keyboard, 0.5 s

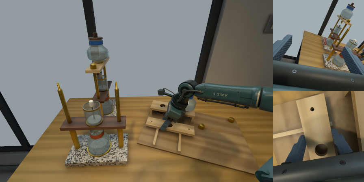R 130 431 477, -34 94 11, 31 0 95, 55. L -417 196 106, 8 7 99, 98 -16 -7, 110. Base. Head -28 29. Camera 465, 0 48 88, 100 0 0

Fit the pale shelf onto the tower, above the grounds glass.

R> a15 r46 s3 x10
